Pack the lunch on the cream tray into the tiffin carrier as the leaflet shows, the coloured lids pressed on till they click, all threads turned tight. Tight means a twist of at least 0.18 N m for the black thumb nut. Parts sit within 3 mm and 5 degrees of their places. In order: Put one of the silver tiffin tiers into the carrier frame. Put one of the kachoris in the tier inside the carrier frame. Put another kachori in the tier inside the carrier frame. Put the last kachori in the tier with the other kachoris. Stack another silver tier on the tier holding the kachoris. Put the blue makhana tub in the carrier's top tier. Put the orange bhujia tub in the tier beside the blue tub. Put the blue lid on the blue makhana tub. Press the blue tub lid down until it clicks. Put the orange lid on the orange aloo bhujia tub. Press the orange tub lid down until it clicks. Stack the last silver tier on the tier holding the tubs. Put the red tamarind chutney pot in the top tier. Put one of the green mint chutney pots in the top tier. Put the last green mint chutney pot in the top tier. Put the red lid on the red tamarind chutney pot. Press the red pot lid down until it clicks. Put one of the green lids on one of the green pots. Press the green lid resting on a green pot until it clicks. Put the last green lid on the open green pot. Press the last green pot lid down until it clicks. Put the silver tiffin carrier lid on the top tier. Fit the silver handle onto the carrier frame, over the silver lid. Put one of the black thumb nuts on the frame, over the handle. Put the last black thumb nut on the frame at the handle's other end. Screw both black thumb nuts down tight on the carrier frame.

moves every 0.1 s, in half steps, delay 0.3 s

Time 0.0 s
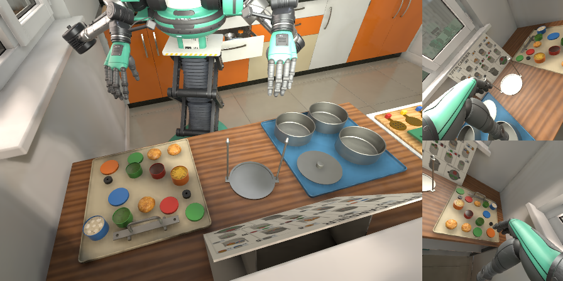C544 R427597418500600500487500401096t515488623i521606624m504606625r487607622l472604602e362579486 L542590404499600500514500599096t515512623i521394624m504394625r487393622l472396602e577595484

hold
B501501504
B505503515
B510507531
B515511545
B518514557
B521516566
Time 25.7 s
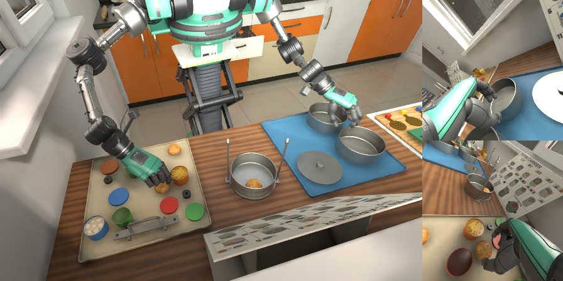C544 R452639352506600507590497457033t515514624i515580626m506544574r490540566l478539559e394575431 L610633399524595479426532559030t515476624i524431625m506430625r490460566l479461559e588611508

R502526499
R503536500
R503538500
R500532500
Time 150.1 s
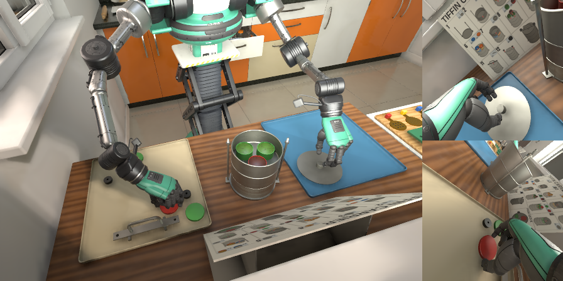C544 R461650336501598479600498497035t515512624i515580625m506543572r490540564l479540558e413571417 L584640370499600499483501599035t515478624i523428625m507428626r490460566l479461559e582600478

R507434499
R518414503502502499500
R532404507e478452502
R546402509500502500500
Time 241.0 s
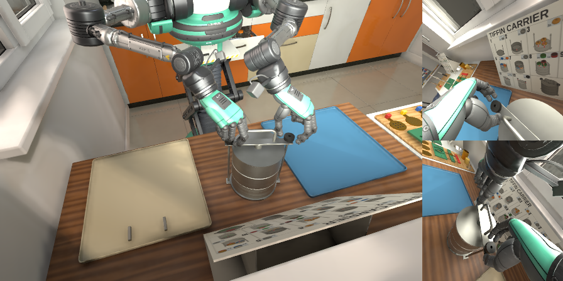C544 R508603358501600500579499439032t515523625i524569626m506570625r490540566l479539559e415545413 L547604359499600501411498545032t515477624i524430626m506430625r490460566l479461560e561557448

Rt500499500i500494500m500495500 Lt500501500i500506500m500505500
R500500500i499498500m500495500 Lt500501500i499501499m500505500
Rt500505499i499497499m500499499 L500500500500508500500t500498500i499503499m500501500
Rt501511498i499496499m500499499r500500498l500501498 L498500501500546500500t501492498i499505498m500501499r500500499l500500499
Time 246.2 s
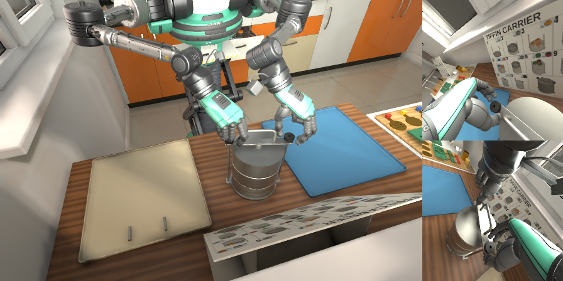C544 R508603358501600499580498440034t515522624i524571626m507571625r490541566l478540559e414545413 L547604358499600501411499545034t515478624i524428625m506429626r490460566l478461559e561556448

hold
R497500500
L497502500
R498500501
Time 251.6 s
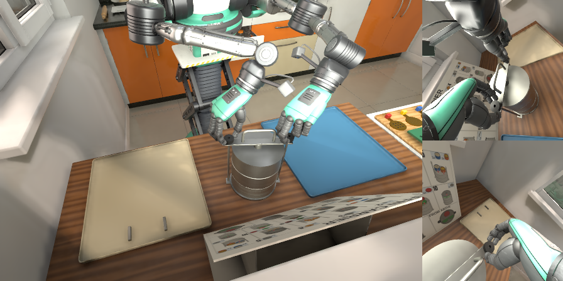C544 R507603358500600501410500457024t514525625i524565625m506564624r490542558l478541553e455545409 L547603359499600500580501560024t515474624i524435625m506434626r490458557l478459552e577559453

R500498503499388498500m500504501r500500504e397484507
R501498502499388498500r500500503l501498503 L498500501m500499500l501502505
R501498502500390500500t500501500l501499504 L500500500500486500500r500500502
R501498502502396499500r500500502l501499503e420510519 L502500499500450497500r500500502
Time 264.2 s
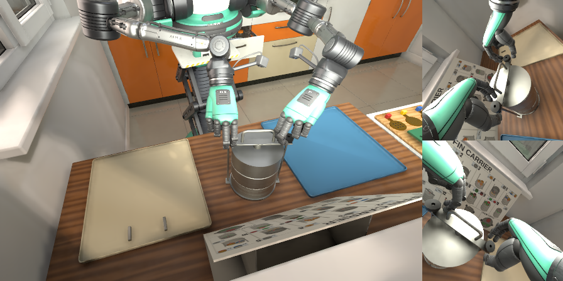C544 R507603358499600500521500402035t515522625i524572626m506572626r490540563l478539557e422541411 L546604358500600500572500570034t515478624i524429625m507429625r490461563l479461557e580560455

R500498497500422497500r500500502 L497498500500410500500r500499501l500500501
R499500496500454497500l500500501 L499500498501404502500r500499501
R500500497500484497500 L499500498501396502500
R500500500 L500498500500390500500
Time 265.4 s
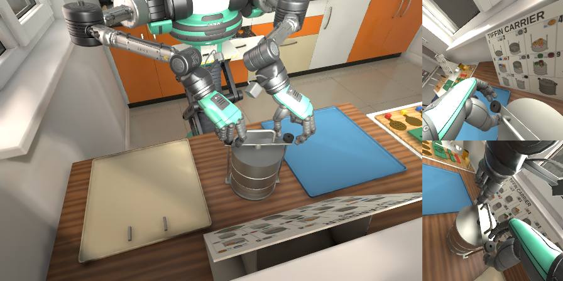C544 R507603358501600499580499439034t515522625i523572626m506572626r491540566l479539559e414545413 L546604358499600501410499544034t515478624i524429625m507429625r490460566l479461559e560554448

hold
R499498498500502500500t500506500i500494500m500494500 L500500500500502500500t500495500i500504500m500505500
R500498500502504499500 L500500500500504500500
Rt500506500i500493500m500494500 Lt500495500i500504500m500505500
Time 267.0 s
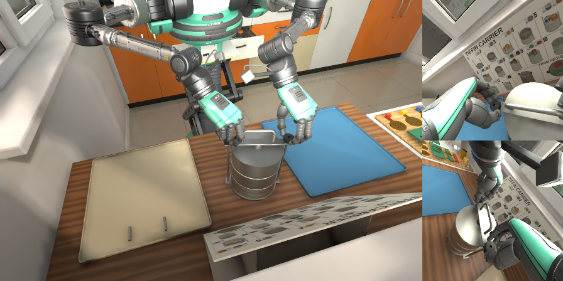C544 R507603358501600500578499438021t515527625i523563625m506563625r491540562l479539556e414545413 L546604358500600501463499593021t517471624i524434625m506436625r490460562l479461556e581555455

R498500501498564501500r500501498 L499496498500592503500
R498498501498584501500i499496499 L500496500500588503500t499493498r499499498l500499499
R500498500500590500500m500496499 L500496500498588501500
R500498500500592500500t502508498i499495498m500495498r500501498l500501499 L499496498498588501500
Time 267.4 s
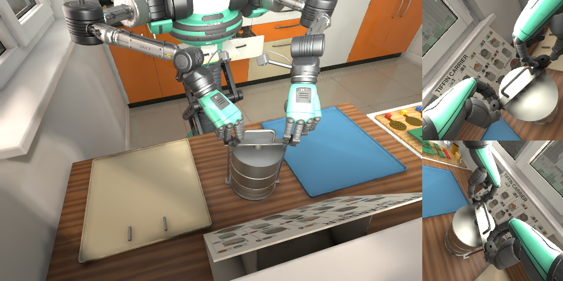C544 R507603358501600500563499422021t514527624i524563626m506564625r490541560l478540554e415543413 L546604358501600501534499594021t516471624i524435625m506436626r491460559l479460554e587558459

R498498501500598500500i499495499 L497496500498562501500
R497498500501606502500l500501499 Lr500498499l500500499
R498498501501612502500e601498485 L500496503499506498500
R501498502501614502500
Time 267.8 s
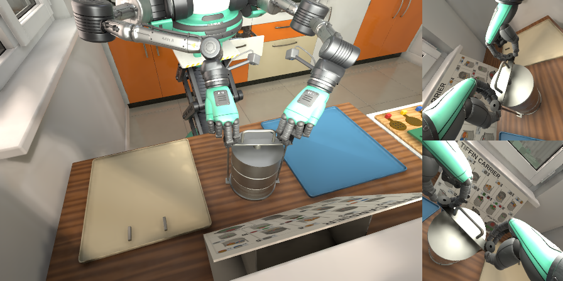C544 R507603358501600500500500400021t514527624i524562625m506563625r490542558l478541553e426542410 L546604358499600500579501561021t515471624i524435625m506436626r490459558l478459553e576560453

R500496503501614502500
R500498503500612500500e603516506
R500498503500578500500
hold
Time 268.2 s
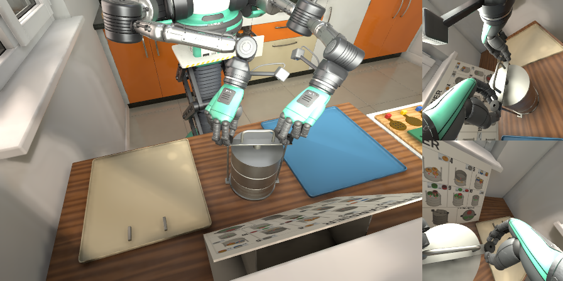C544 R507603358500600500427500431021t514527624i524562626m506563625r490542558l478541553e447544408 L546604358499600499581501559021t515471624i524435625m506436626r490457557l478459552e576560453

hold
hold
R500498503500500500500
Rt502508499i499497499m500497499 Lt500494499
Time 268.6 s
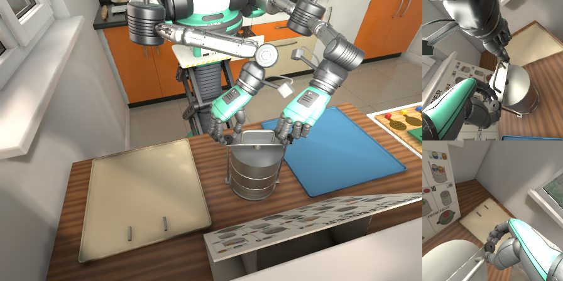C544 R507603358500600500408500460021t514527624i524562626m506563625r490542558l478541553e456545409 L546604358499600499581501559021t515471624i524435625m506436626r490457557l478459552e575560453

Rt501503500i500499500m500499500 L498496501500498500500t500498500i500501500m500501500
R498498501500496500500t500499500i500501500m500501500 L498496501500496500500t500501500i500499500m500499500
hold
R498498504500496500500t500498500i500502500m500502500 L498498501t500501500i500498500m500498500
R500498503500464500500t500498500i500502500m500502500e466486497 Lt500502500i500497500m500498500
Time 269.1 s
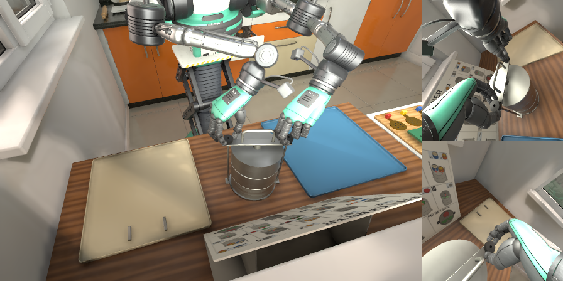C544 R507603358500600500409500460022t514527625i524563626m507564626r490542558l478541553e456545409 L546604358499600499580501560022t515472625i524435625m506436626r490457557l478459552e576560453

R500498500500420500500t500495500i500505500m500505500 Lt500505500i500495500m500495500
R497500500500394500500t500496500i499508500m500506500r500500503l501498503e405474497 Lm500494499r500502504l500500503
R498500501500388500500t500498500i500506500r500500504l500499503 Lr500501504l500501503
R501498502500388500500r500499503l500500503 Lt500501500r500501504
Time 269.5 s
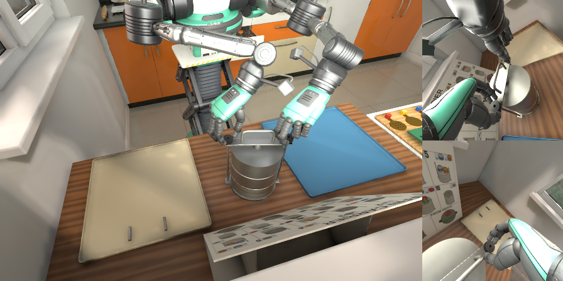C544 R507603358500600500418500443026t514524625i524565626m507566626r490542558l478541553e449543408 L546604358499600499580501560026t515474625i524432625m506434626r490457557l478459552e576560453

R501498502500388500500r500500502l500500503e402500516 L500500500500496500500r500500504l501502503
R500500500500394497500r500500502l500500502 L502500499500468500500r500499503l501501503
R500500500500402497500r500500502 L502500499500434500500r500500502l501501503e560498529
R500500500500408497500t501501500r500500502l500500501e443508518 L501500502500416500500r500500502
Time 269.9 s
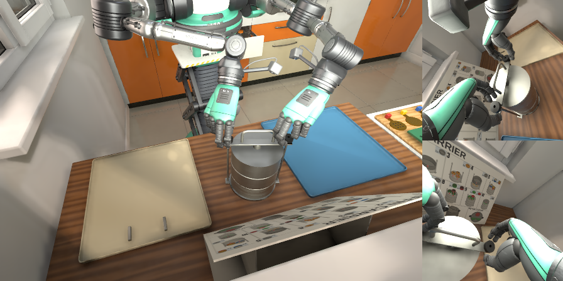C544 R507603358499600500485500401035t514521625i524571626m507571626r490542561l478541556e428541410 L546604358499600499580501561034t515478625i524429625m506428625r490459561l478460555e576560453

R500498500500412497500r500500502 L500500503500414500500l500500502
R499498496500418497500l501500501e476508509 L498500501500416500500e514488507
R499500496500442497500r500499501 L497500500500410500500r500501501
R499500496500474497500r500499501l501499501 L499500498501400502500
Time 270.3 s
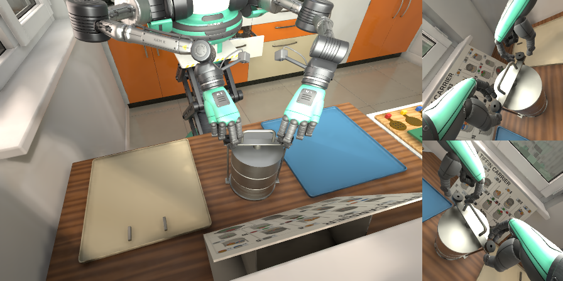C544 R507603358500600500554500416035t515522625i524571626m507572626r490542564l478540558e415543413 L546604358500600500544500590035t515478625i524429625m506428625r490459565l479461558e586558459

L499498498498394501500
Rr500499501 L500498500500390500500e428484463
L500498500500388500500
L500498500500388500500
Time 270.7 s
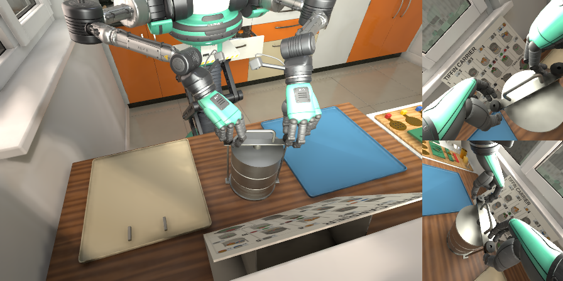C544 R507603358501600500579499439034t515522625i524571626m507572626r490541565l479540559e414544414 L546604358500600501478499598035t515478625i524429625m506428625r490460566l478461559e582556456

L497500503501416502500
L497500505503458500500
R501498502
hold
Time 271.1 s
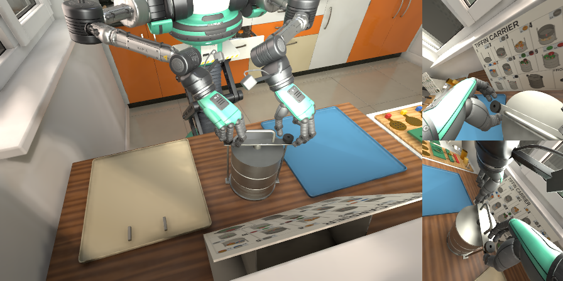C544 R507603358501600500579499438034t515522625i524571626m507572626r490540566l479539559e414544414 L546604358499600500416499554035t515478625i524429625m506428625r490460566l478461559e562554448

hold
hold
R497500500498502501500t500504500i500494500m500496500 L499500498500502500500t500496500i500502500m500503500
R497500500498504501500t500506500i500493500m500494500 L500500497499504498500t500494500i500504500m500505500
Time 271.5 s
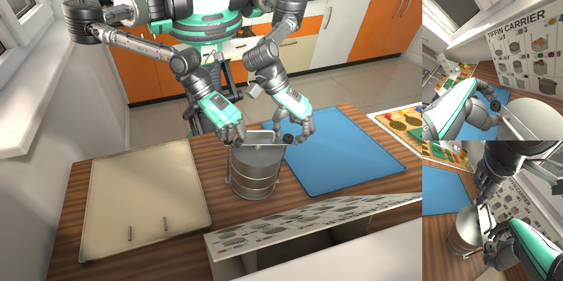C544 R507603358501600500579499438034t515522625i524571626m507572626r490540566l479539559e414544414 L546604358499600501411498545035t515478625i524429625m506428625r490460566l478461559e560554448

Ri500492500
Rt500505500i499492500m500494500 L503500500500502500500t500495500i500504500m500505500
Rt500505499i499497499m500494499 Lt500495500i500504500m500505500
Rt500500499m500494500 Lt500500499i500504500m500505500
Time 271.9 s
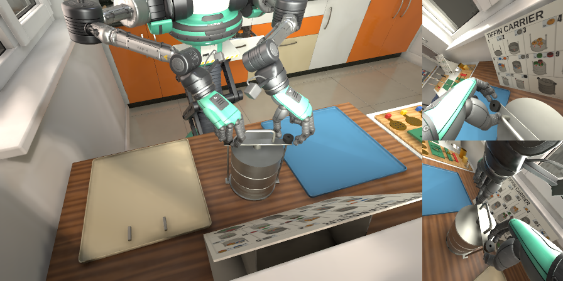C544 R506603357501600499578499437026t515526625i524566626m507567626r490540566l479539559e414544414 L546604358499600501411499546028t515474625i524431625m506431625r490460566l478461559e560554448

Rt500502499i499494498m500499499 Lt500500499i500504500m500502500
Rt500507498i499491498m500498498r500500499l500500499 L500498500500508500500i500504500m500500499
Rt501510498m500497498r500500497l500500497 L500498500500544500500i500504500m500499500e558496514
L498498501500586500500i500502500
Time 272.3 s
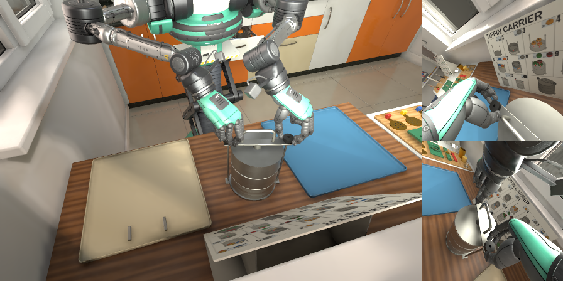C544 R507603357501600499578499437022t515527624i524565626m507563626r490540566l479539559e414544414 L546604358499600501412499547022t515473625i524436625m506436626r490460566l478461559e560554448

Rr500500497 L500498503500608500500t500495499m500503499
Rt500508498r500500497l501501498 L501498504500612500500t499492499i499502499m500505499r500500497l501499498e592508543
Rl501501498 L500498503500612500500
R500498500501504502500r500500497l500501498 L500496503498608501500i499504499r500500497l501499497
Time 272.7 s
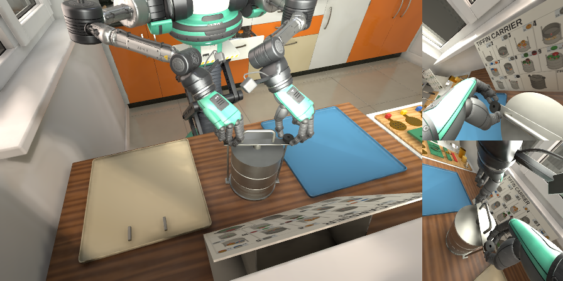C544 R507603357501600499578499437020t515528624i524564626m507563625r490540563l479539557e414544414 L546604358500600501438499578023t516474624i524438626m506435625r490460566l478461559e576555453

R500498503501530502500 L501498502498600501500r500500497l500500498
R500498503500562500500r500501498l500500498e512494496 L501496502498590501500l500500498
R498498501498580501500 L501496502498586501500m500504498r500500497l500500498
R498498501498586501500t503508499l500501498 L500496500498586501500
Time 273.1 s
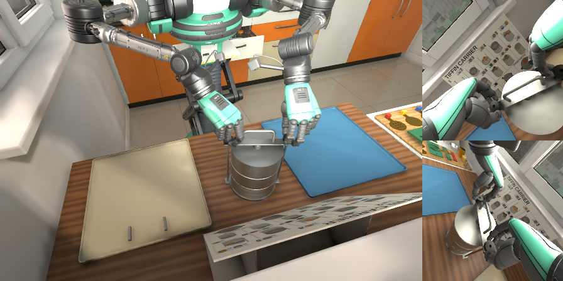C544 R507603357500600500575500434020t515528624i524564626m507563625r490540560l479540554e415543413 L546604358500600501512499599021t516472625i524437626m506436626r490460563l479460557e586558459

R500498500500588500500r499501499e554484484 L502496499501586502500t498494498r500499497l500499498
R500498500500594500500 L500496500500564503500
R498498501500604500500 L498496501498532501500
R500498503500612500500e597496486 Lr500499499l500499499
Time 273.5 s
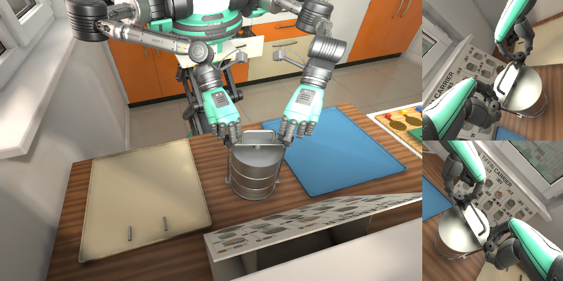C544 R507603358500600500528500404020t514528624i524563626m507563625r491541559l479541552e422541411 L546604358500600500567500574021t516472625i524437626m506436625r490460560l479460555e579560454

R501496502501614502500
R501496502501614502500
R500498503500612500500t504510498r500501499
R500498503500584500500e578518506
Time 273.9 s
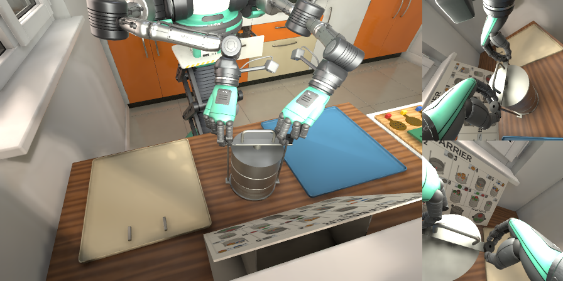C544 R506603358501600500454500411020t514527625i524562626m507562625r490541558l478541552e441540408 L546604358500600499582500557021t515473624i524438626m506436625r490458558l478459553e574559452

R500498503501540502500
R500496503500510500500t504508498i499494499m499499500
Rt504509498
hold
